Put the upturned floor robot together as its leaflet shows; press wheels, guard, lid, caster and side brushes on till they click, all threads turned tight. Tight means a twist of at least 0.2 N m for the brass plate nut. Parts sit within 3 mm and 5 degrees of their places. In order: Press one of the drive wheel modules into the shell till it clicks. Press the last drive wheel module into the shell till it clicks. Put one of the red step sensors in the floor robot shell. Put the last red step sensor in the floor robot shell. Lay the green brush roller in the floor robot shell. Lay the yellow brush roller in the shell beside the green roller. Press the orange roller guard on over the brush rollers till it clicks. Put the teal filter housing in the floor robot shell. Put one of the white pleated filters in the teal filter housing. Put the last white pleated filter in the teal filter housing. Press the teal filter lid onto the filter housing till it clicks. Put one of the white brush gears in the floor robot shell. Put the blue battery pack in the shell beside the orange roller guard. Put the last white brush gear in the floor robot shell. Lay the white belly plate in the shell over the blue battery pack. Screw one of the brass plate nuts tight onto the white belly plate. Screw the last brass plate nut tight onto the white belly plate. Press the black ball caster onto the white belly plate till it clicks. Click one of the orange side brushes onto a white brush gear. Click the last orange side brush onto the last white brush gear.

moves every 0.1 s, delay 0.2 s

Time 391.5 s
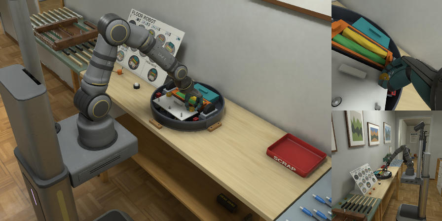C536 R530713547484599497595516526016t514526604i520553605m505556605e460610514

R500500498497554492500
R500500498496548492500
R500500498496539494500
R500500498496531496500
R500500498497526497500
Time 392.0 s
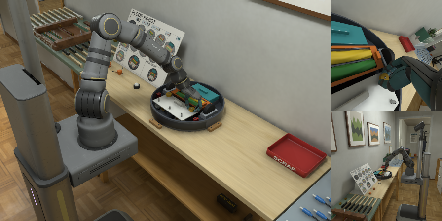C536 R531713547492600504590509458016t513526604i520553605m506556605e451616532

R499500498497525497500
R499500498497524497500
R499500498497524498500
R499501498497524499500
R499501497498520500500
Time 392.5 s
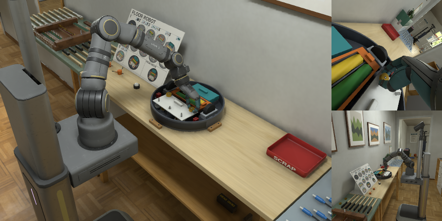C536 R531713547499600502568503427016t512526604i520553605m506557606e449623540

R499501497499516500500t504524490i498488496m498483493
R499500497499512501500
R499500497499510501500
R498500497499509501500
R498500497500508501500
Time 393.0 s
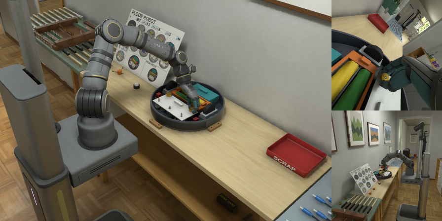C536 R531713547500600500548500412016t511526604i520553605m505557606e451628545

R499500497500508500500
R499501498500508501500
R499501498500508501500
R499501497500509501500t506524490
R499500497500508501500
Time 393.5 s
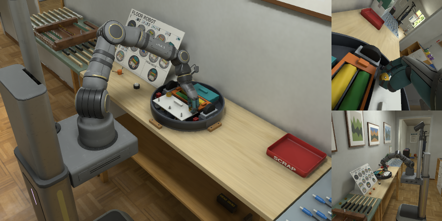C536 R531713547500600500538500408016t511526603i521553605m503556606e453630546

R499500497499509501500
R499500497499512501500
R499501497499517501500t508524489m501485492
R499501497500517500500
R498501498500515500500
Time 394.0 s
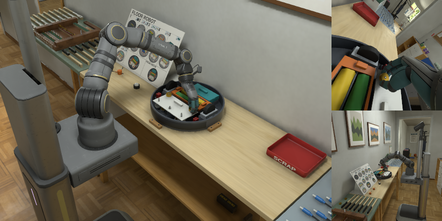C536 R531713547500600500527500404015t510526603i521553605m503556606e455632547

R498500498500511501500
R499500498500510501500
R499500498500509501500t510525490i496488495
R498500498500509501500
R498500498500509501500
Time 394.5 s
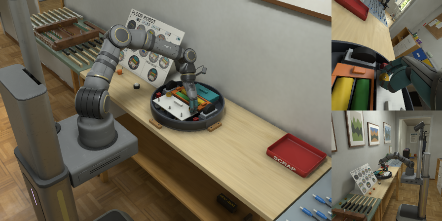C536 R531713547501600500509500400016t509526603i521552605m504556605e458635548

R500499499500498500500
hold
Rt512526489
hold
hold
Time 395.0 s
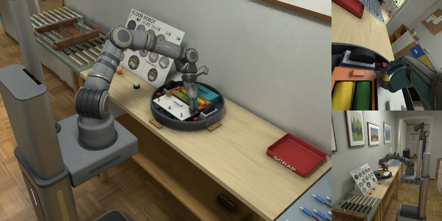C536 R531713547501600500505500400016t509526603i520553605m504556605e459635548

Rt506516495i498492498m500491497
Rt500503500i500499500m500498500
Rt499499500i500501500m500501500
R499499499t500499500i500501500m500501500
Rt500499499i500502499m500502499
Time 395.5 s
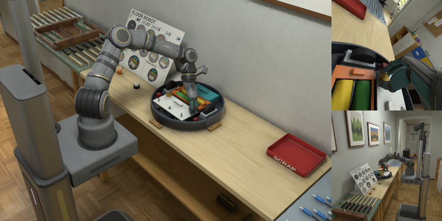C536 R531712547501600500507500400018t510524604i521553605m504556606e458635548

Rt500498500i500502500m500502500
Rt501494500i499506500m500505500
Rt502494500i499507500m501504500
Rt502496500i499505500m501502500
Ri500501500
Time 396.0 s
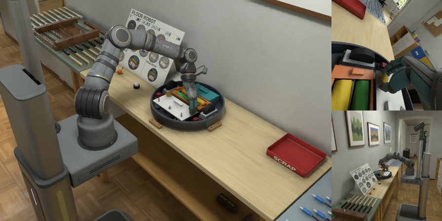C536 R531712546501600500507500400027t510520604i520559605m504560605e458635548

Rt501500501
R500498500
hold
hold
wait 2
R500494499t500496500i500504500m501504500
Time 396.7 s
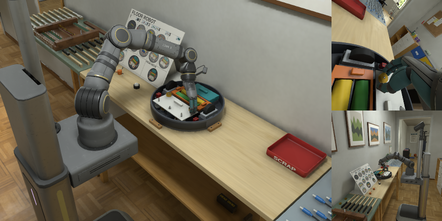C536 R531712547501600500507500400032t512517605i520561605m505561605e458635548

R500487500t500493500i500507500m501507500
R500474502500497500500
R500465505500493500500
R499464513500482500500
R498471521500471500500
R497482528500462500500
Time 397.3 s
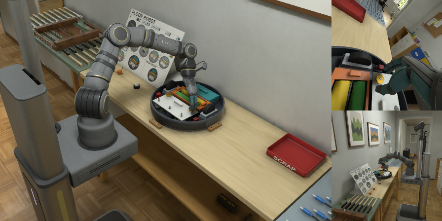C536 R531706547501600500509500400044t512511605i520568605m506568605e457632546

R497491531500458500500
R497497532499456500500
R497499532499456500500
R497499533500456500500
R497499533500456500500
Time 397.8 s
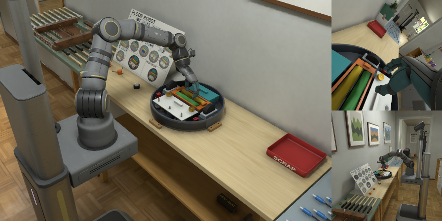C536 R530698557501600500553500415045t512511605i520568605m506568605e449625542

R498500533500456500500
R498500533500456500500
R498500532500456500500
R497499531500457500500
R497499530501458500500
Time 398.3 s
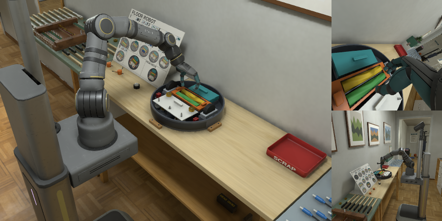C536 R529698570500600499592499460045t512511605i520568605m506568605e445619537

R498499528501461500500
R499499523501468500500
R499499518501476500500
R500499511501484500500
R500499507501491500500
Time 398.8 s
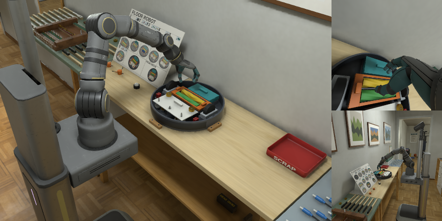C536 R527698582500600499599500514045t512511605i520568605m506568605e448615531

R501500503500495500500
R500500501500498500500
hold
hold
hold
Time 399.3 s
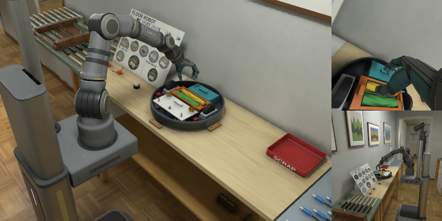C536 R527698585501600500596499529045t512511605i520568605m506568605e450615529

B497506500
B493516500
B487529500
B483540500
B479549500
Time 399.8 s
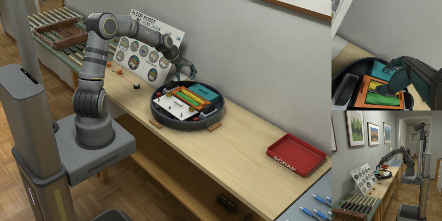C536 R523698587500600500596500529045t512511605i520568605m506568605e448615530

B476555500
B473559500
B473561500
B474560500
B476556500
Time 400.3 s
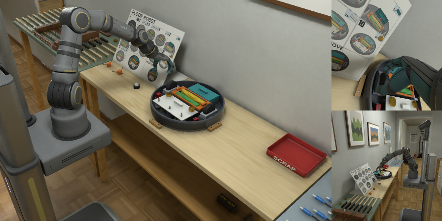C536 R496698600501600500596500529045t512511605i520568605m506568605e423615542

R502500499 B478550500
B482541500
B486531500
B491519500
hold
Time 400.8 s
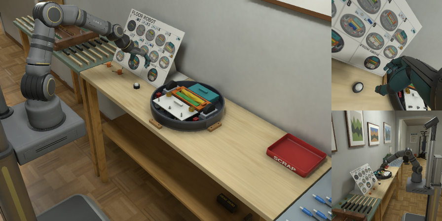C536 R471698612501600500596499529045t512511605i520568605m506568605e396615555

hold
hold
hold
hold
hold
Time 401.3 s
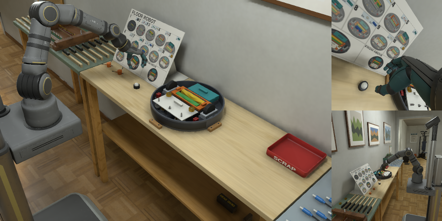C536 R468698613501600500596499529045t512511605i520568605m506568605e391615557

R500505500
R500513500
R499527501
R499540501
R498551501
R498556501
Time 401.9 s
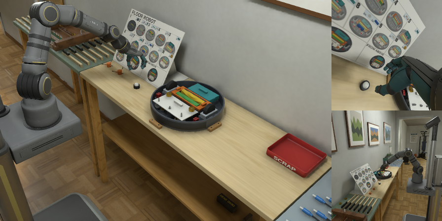C536 R468702613501600500596499529045t512511605i520568605m506568605e391616559

R498552501
R499542500
R500528499
R500517499
hold
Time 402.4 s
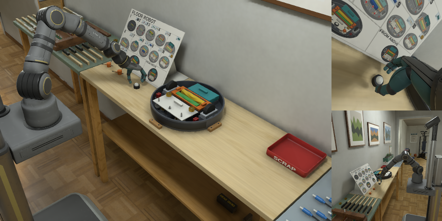C536 R467721614501600500596500529045t512511605i520568605m506568605e393624569

hold
hold
hold
R501500499t501504500i500497500m500497500
R501501498500499501500t501506500i500495500m500495500
Ri500495500
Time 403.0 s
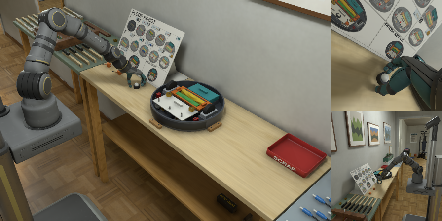C536 R467726614501600500596499529045t512511605i520568605m506568605e393627572

Rt500505500i500495500m500495500
Rt500504500i500495500m500495500
Rt500505500m500495500
Rt500505500i500496500m500495500
Rt500505500i500496500m500495500
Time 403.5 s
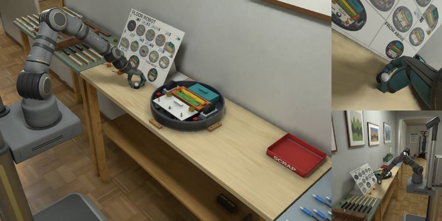C536 R467726614500600500596500529031t513518605i520561605m506561605e394627571

Rt500500499i500498500m500500499
Rt500506499m499498499
R501499500t501511497i499497499m499496498
R501494500t501515497i499496499m499494498
R501487500t501513497i499495499m500494498
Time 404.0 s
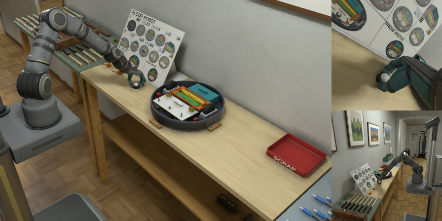C536 R467726614500600500596500529027t513520605i520559605m505559605e394627571

R501473499i499494498m500493498
R502460496
R509450485
R518448471500499500500i499494499
R530458455500497500500
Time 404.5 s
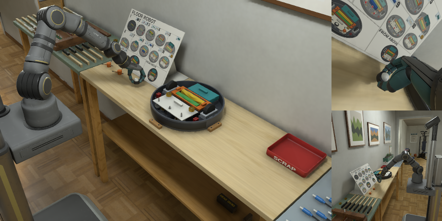C536 R467717613500600500596500529024t513522604i520559605m505558605e393623568

R537473443500496500500
R542486435500495500500
R544494432500496500500
R545497430500496500500
R545499430500496500500
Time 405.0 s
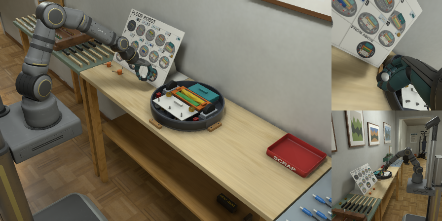C536 R479705595500600500594500533024t513522604i520559605m505558605e399614552

R546499429500495500500
R545499429500495500500
R544500432500496500500
R540501436500496500500
R533505448
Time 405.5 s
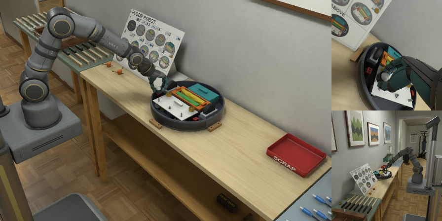C536 R496705568499600500592501539024t513522604i520559605m505558605e412613534

R524508462501498499500
R514509477t500511497
R507508489
hold
hold
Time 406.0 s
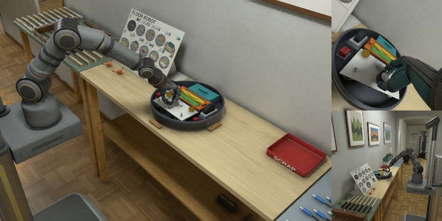C536 R507707551500600500591500542025t513522604i520559605m505558605e421618521

hold
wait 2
R499502499501500499500
R498503498502500498500
R498505498
R498506499501500498500
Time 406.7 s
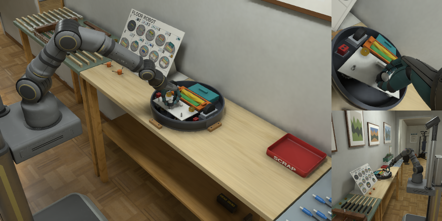C536 R508708551500600501591500542025t512521604i520558605m505558605e421619520

R499507500
R500508500
R500507500
R500507500
R500505500
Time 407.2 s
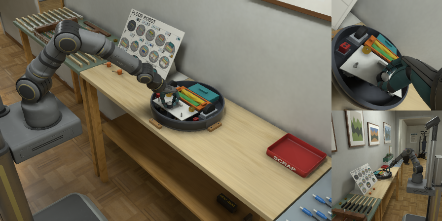C536 R507710550502600502591497542025t512521604i520558605m505558605e422619518

hold
hold
hold
hold
R500502500t501519494i499489497m500490497
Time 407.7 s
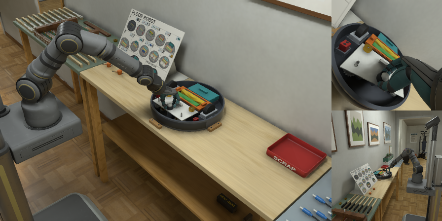C536 R507712551503600502591497542024t513522604i520559605m505558605e423620517

R500504500t502530488i498483495m500485494
R500506500t503532486i498482494m500484493
R500508500m499483493
R500508500
R500509500
hold
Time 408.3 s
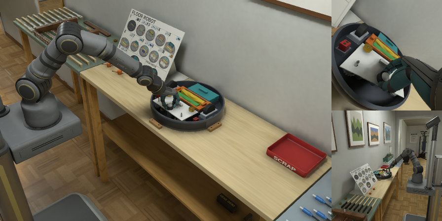C536 R507713550503600502591496542023t511523604i520558605m506558605e423620517

R500509500
hold
hold
R501502500t504524491i498486496m501488496
R500503500t501508498i499495499m500496499
Rt500499500i500501500m500501500
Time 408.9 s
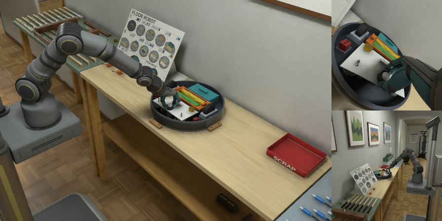C536 R507713551503600502591496542022t511523604i520558605m504557605e423621517

Rt500499500
Rt500499500i500502500m500502500
R500501500t500498500i500502500m500502500
R500497500t500493500i500506500m500506500
R500492500t501491500i500508500m501508500
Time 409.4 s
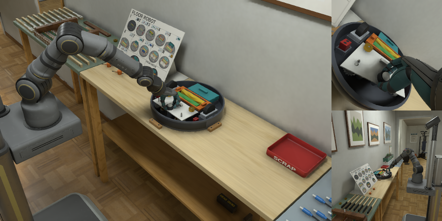C536 R507713550503600502591497542026t511521604i521560605m504559605e423621517

R500486501t501493500i499507500m501508500
R500482501t501497500i499501500m501502500
R500485500i500498500
R501490500
Rm500499501
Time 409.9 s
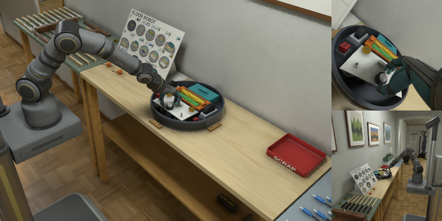C536 R507710551502600502591497542042t512513604i520567605m505567605e422619518

R500498500
hold
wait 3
Rt500498501i499503501m500496498
Rt500491502i497511502m499483489
Rt500483500i495519500m499476476
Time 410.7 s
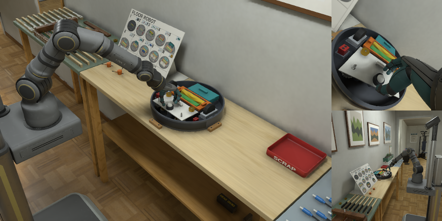C536 R507708550502600502591497542040t512513604i520565605m505565606e421618518

Rt501480499i495519498m500476464
Rt501484498i495513497m501487469
Ri498506498m500495481
Ri498502499m501498494
Rm500500497
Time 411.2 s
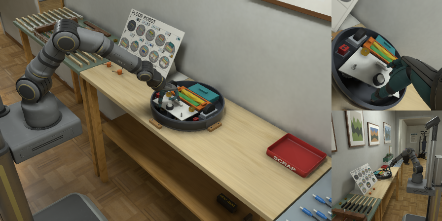C536 R507708550502600502591497542057t513493604i515587605m504537571e421618518

hold
hold
R499496503t500509501i500490501
R496492507t500515501i500484501
R488490519500499500500t500515501i500484501
R479491533500498500500t500512500i500486500
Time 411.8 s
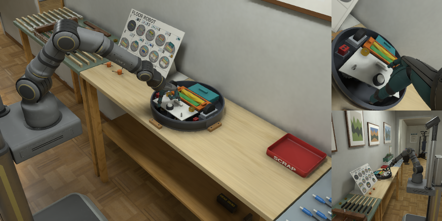C536 R507707551502600502591497542054t513494604i513583605m505537563e421618518

R468495548500497501500t499512500i500494500
R461497559499496501500t500507500i500494500
R456498566499496501500t500505500i500495500
R454498569499495501500t500503500
R453499570500495501500
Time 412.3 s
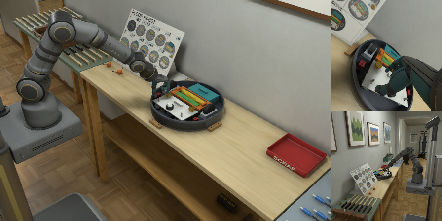C536 R497705566502600502589498545028t513511605i513567605m505537563e415614525

R453499570500495501500t500502500i500497500
R453499571500496501500t501512498i501487498m500500498
R453499571500496500500t500502500i500498500m500500499
R453499572500496500500t500499500i500503500
R452499572499495500500i499507501m500500501
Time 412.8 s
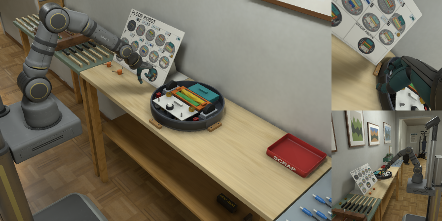C536 R479705593500600501586499550016t513518604i513557604m505537562e405612541

R452499571499495501500
R452498571499495501500
R452499571500495501500
R453500570500495500500
R454503568500496500500
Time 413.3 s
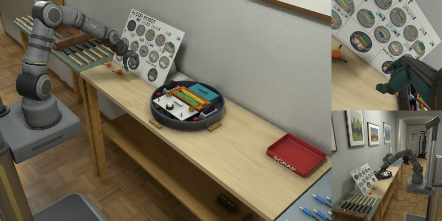C536 R460704621500600500583500555023t513515604i513563605m505537562e395614555

R458507562500496500500
R467514547
R479520531
R489519516
R496514507
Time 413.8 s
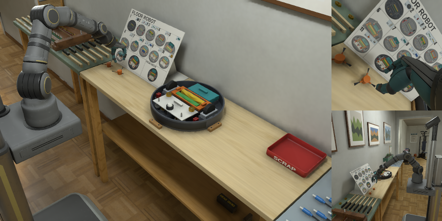C536 R444707645500600499580501560023t513515604i513563605m505537562e388622568

R499508502
hold
hold
hold
hold
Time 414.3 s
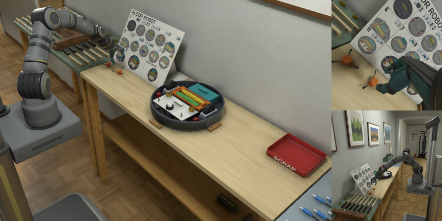C536 R442711648500600500580500560023t513515604i513563605m505537562e387626572

hold
R501504499
R501509498
R502519498
R503527498
R502528499
R502525499
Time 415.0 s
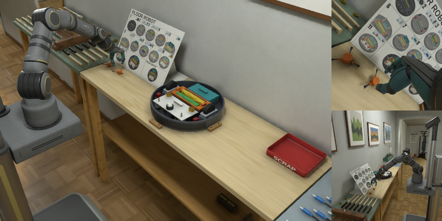C536 R442715647500600500580500560023t513515604i513563605m505537562e387627573

R501517499
R501510499
R501505499
hold
hold
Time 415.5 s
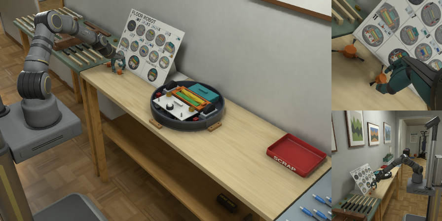C536 R442723647500600500580500560023t513515604i513563605m505537562e387631576

hold
R501500500t500503500i500497500
R501501500t500505500i500495500
hold
Rt500505500i500495500
Rt500504500i500495500
Rt500504500i500495500
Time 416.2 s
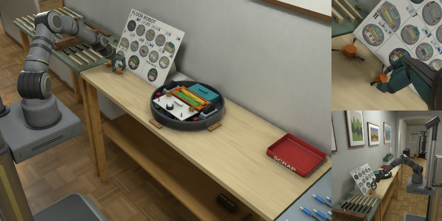C536 R442724647500600500580500560017t513519604i513560605m505537562e387631576

Rt499504500i500495500
Rt500501500i500498500
Rt500506498i501493498m500500499
Rt501511497i502488496m500500497
R500499499t501513496i502487495
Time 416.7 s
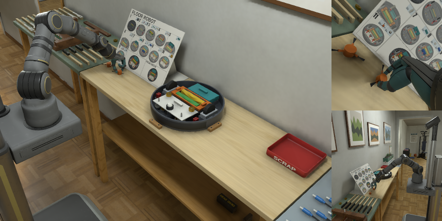C536 R442724647500600500580500560012t513522605i513556606m505537562e387632577

R500494499t501514496i501487496m500500497
R500486499m500500497
R501472499t501510498i501492498
R502459498t500505499i501495499m500500497
R507446490
